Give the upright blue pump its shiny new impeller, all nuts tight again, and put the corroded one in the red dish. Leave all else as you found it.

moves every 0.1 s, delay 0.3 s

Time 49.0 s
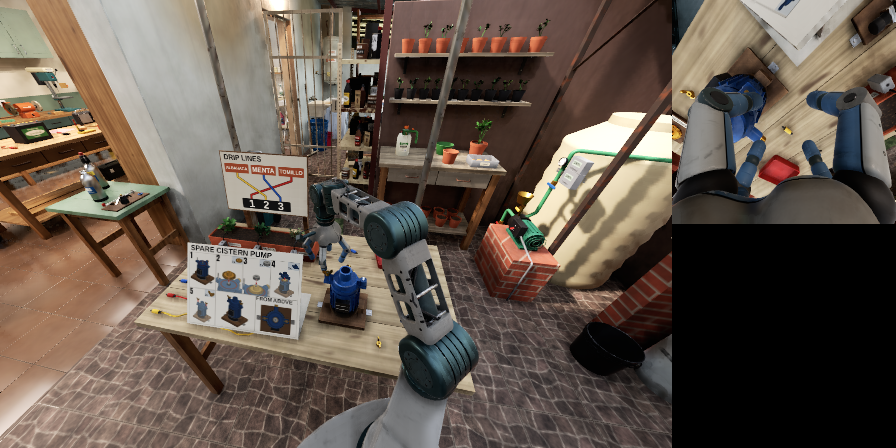C536 R494648396500600500514500599083t500450657i552500657m500552657r448500658e532571336

R503500489t500495501
R506500489
R509500491
R511500494
R512499499
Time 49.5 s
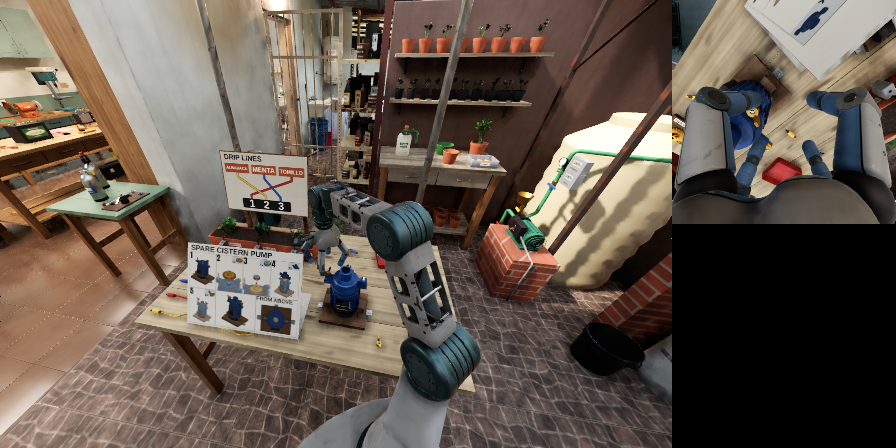C536 R494648392500600500514500599086t500447657i552500657m500552657r448500658e533569333

R513500502
R512500506t500501500
R509500508
R506500511t500503499
R503500512t500504499
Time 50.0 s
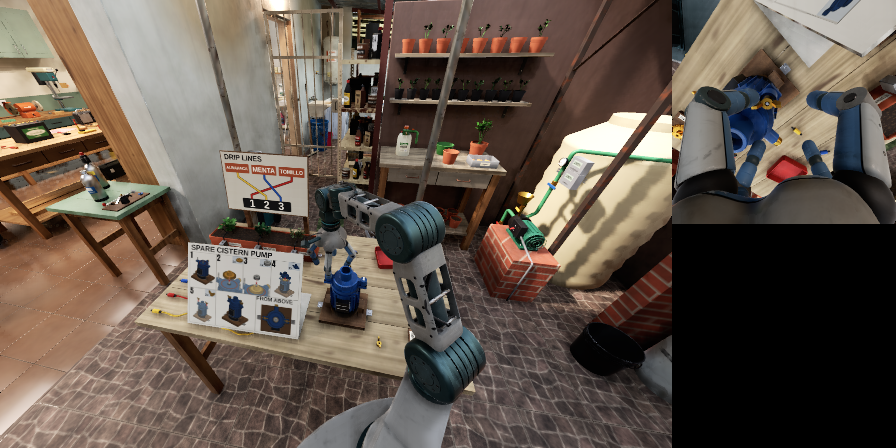C536 R500648390500600500514500599089t500444658i552500657m500552657r448500658e537567330

R499500513t500505499
R494499512t500506499
R490499510
R487500507t500506500
R484500503t500505500e493506504
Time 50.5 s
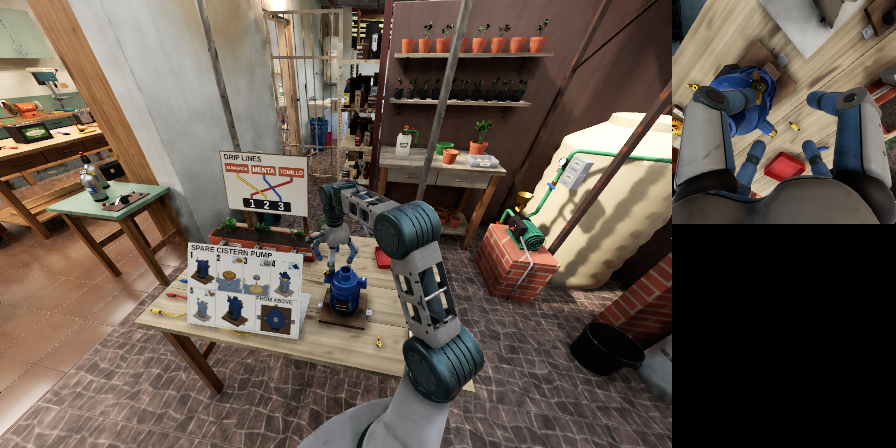C536 R502648396500600499514501599089t500444657i552500657m500552657r448500658e537569334

R485500499
R486500495
R487500491t500498501
R492500489t500496501
R497500487t500494501
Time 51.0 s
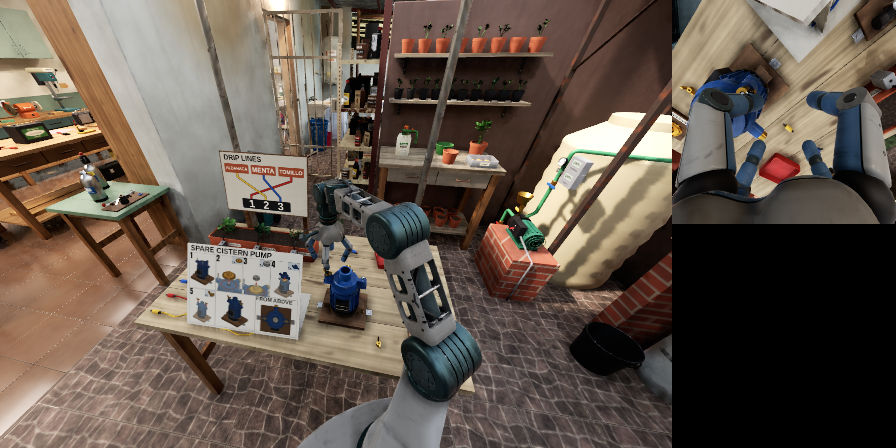C536 R496648398500600500514500599081t500452657i552500657m500552657r448500658e533571337

R501500487t500494501
R504500487t500493501
R507500489t500493500
R511500493
R512500496t500496500
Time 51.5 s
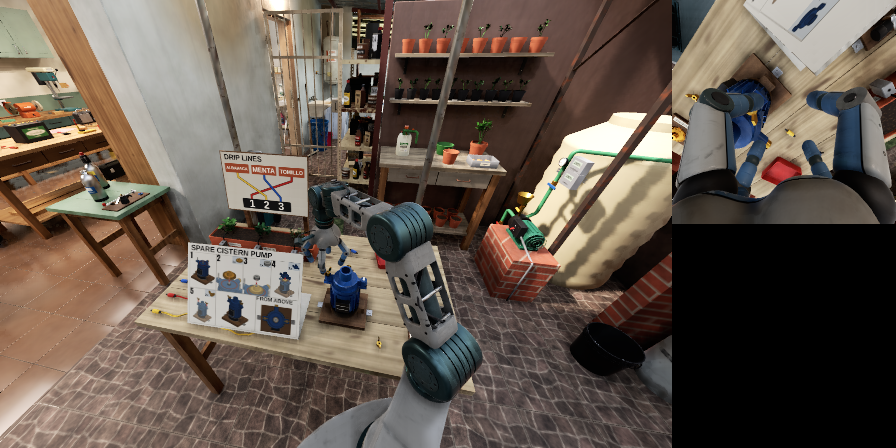C536 R494647392500600500514500599083t500451658i552500657m500552657r448500658e534569333

R512500500
R512500505
R510500508t500501500
R506500510t500502500
R503500512t500504500
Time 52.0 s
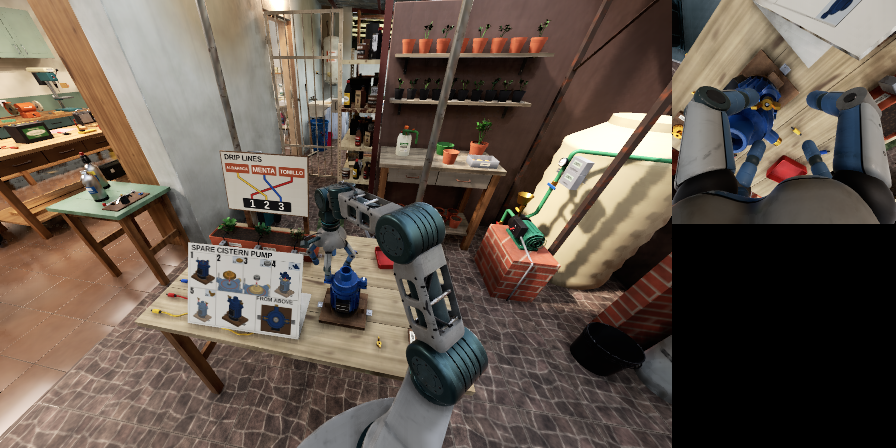C536 R500647390500600500514500599090t500444658i552500657m500552657r448500658e537568330

R500500512t500505499
R496500512t500506499
R492499511t500507499
R488500508t500507499
R489500504t500506500
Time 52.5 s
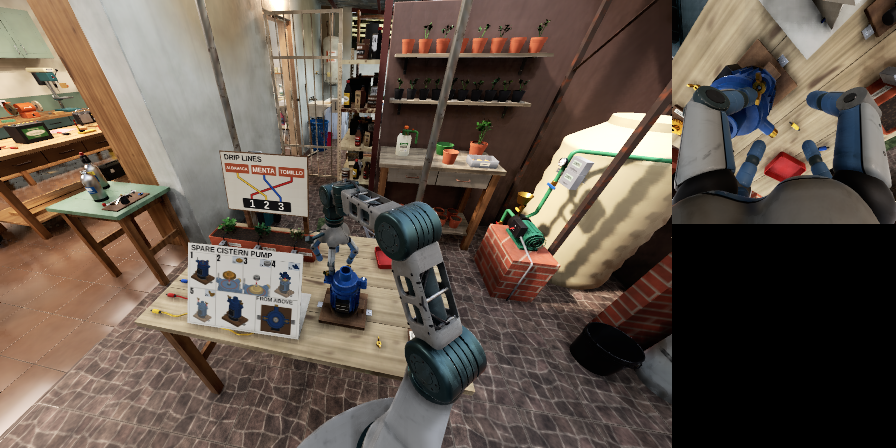C536 R502648395500600499514501599091t500443658i552500657m500552657r448500658e537569334

Rt500504500
hold
hold
R494500500t500499500
R489500498t500498500
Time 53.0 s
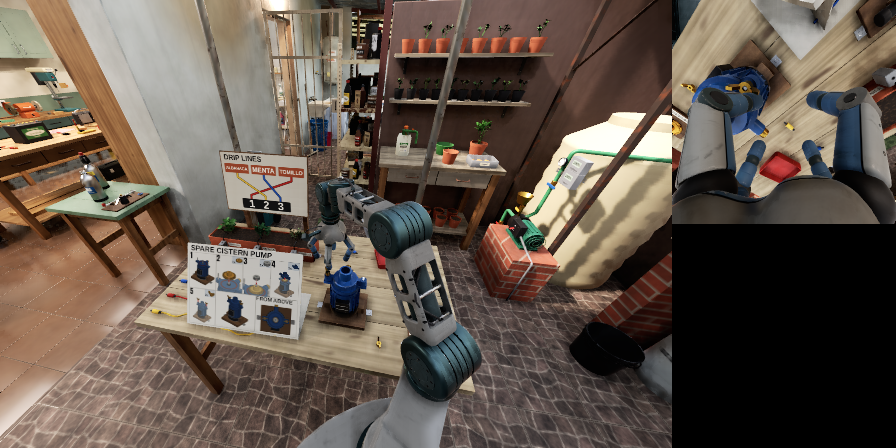C536 R499647398500600500514500599082t500451657i552500657m500552657r448500658e534571337

R487500495t500497501
R488500492
R491500489t500495501
R494501487
R499501486t500494500
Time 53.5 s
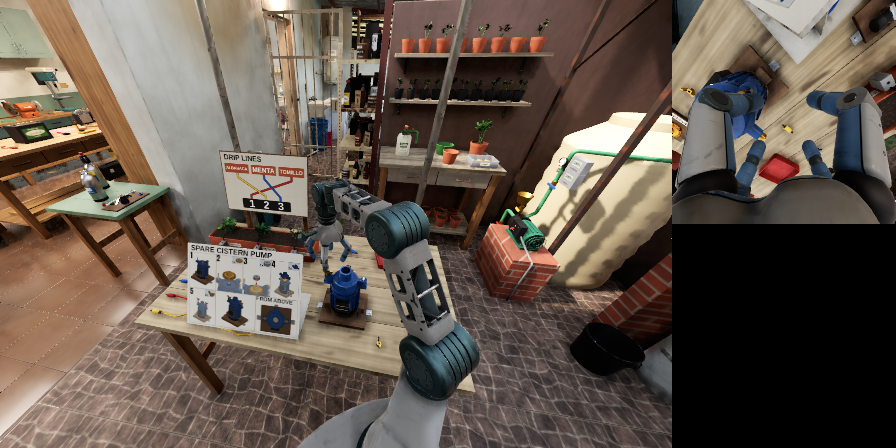C536 R496647397500600500514500599082t500452657i552500657m500552657r448500658e533571336

R504501487t500494500
R508500489t500494500
R511500492
R512499496
R512499500
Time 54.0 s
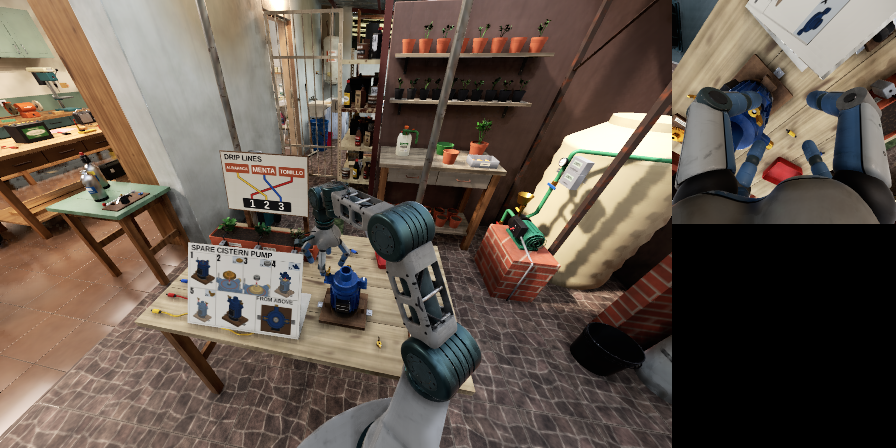C536 R495647391500600500514500599086t500448657i552500657m500552657r448500658e534569333

R512500504
R510500508t500501500
R507500511t500503500
R504500512
R500500512t500505500
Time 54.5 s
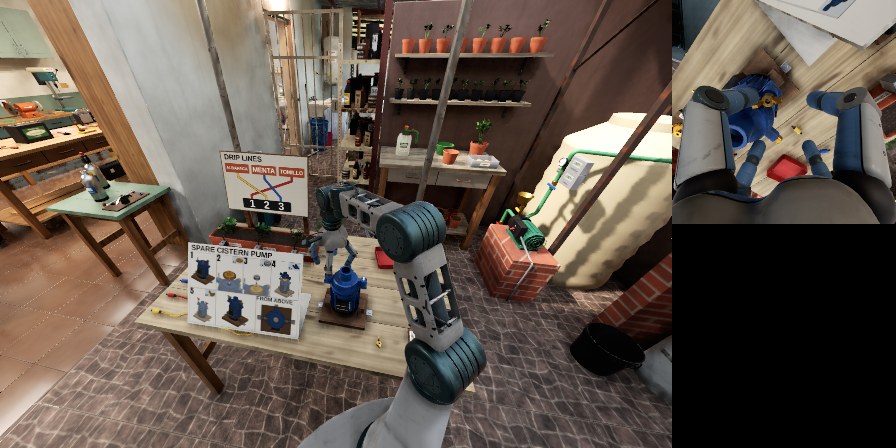C536 R501647391500600500514500599090t500443657i552500657m500552657r448500658e537567331

R496500512t500506500
R491500511t500507500e494508508
R488500508t500507500
R484500504t500506500
R483500500t500504500
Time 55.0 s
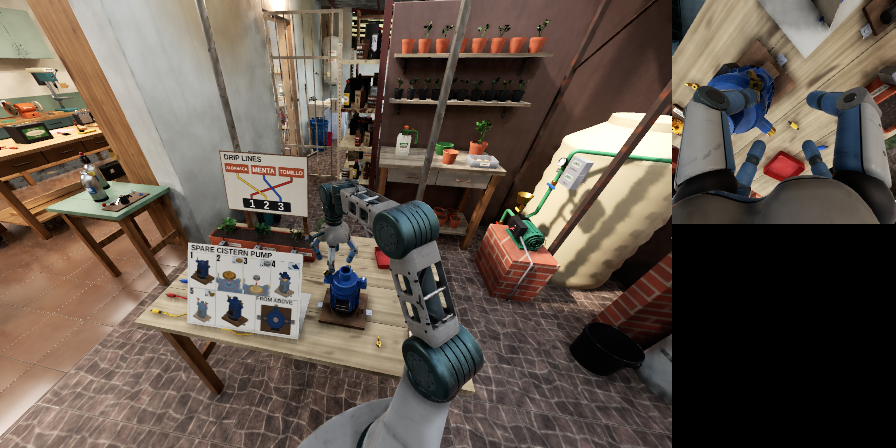C536 R501647397500600499514501599089t500444658i552500657m500552657r448500658e536569335

R485500496
R488500492t500499500
R491500489t500497500
R495500487t500495500
R500500486t500494500
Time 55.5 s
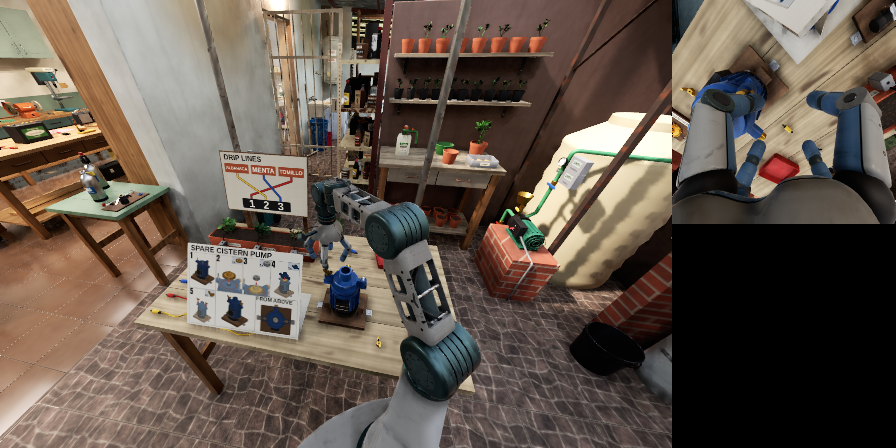C536 R495647397500600500514500599080t500453657i552500657m500552657r448500658e533571337

R503500487t500493500
R507500489t500493501
R510500492t500493501
R512500495
R512500499
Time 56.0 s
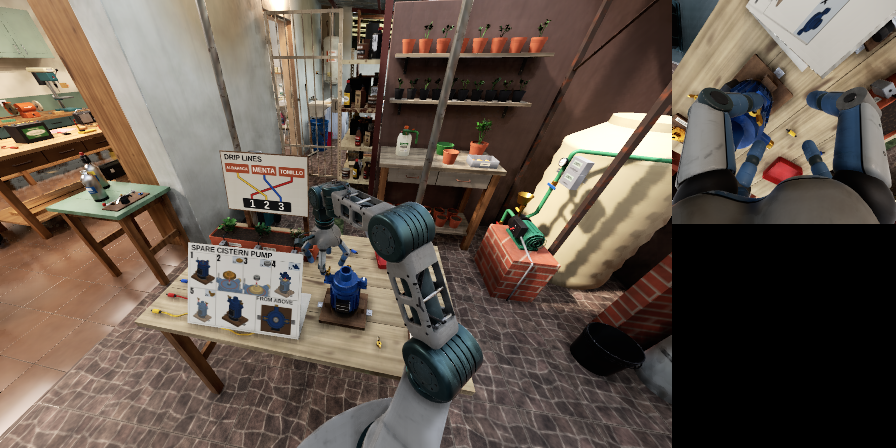C536 R495647391500600500514500599084t500450657i552500657m500552657r448500658e534569333

R512500504
R511500507t500501500
R507500510
R504500512t500504499
R500500513t500505499
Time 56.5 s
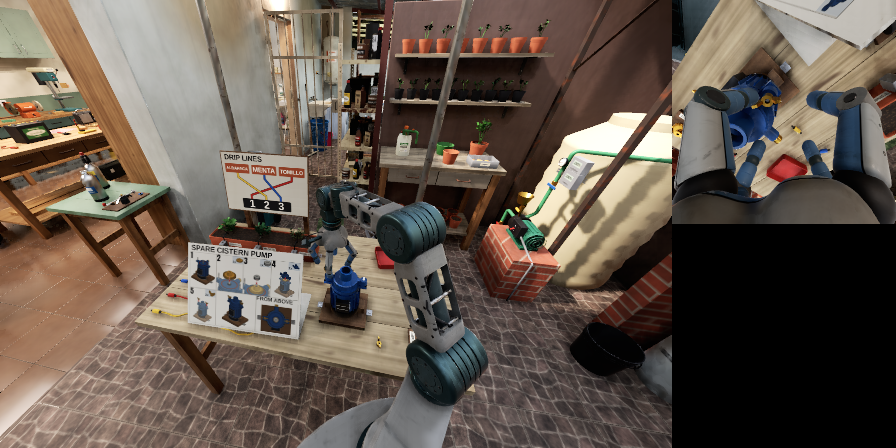C536 R501647391500600500514500599091t500443658i552500657m500552657r448500658e538568331

R496500512t500506499
R492500510t500507499
R488500508t500507500
R484500504t500506500
R483500500t500504500
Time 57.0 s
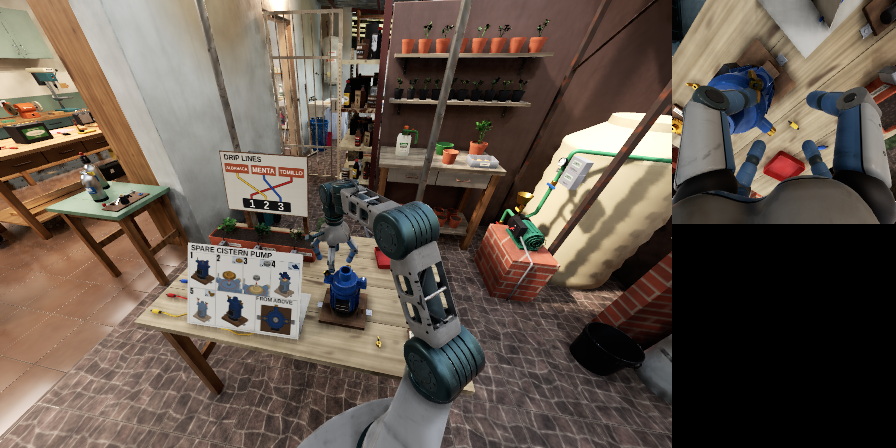C536 R501647397500600499514501599089t500444657i552500657m500552657r448500658e536569335

R485500496
R488500492t500499500
R491500489t500497501
R495500487t500495501
R500500488
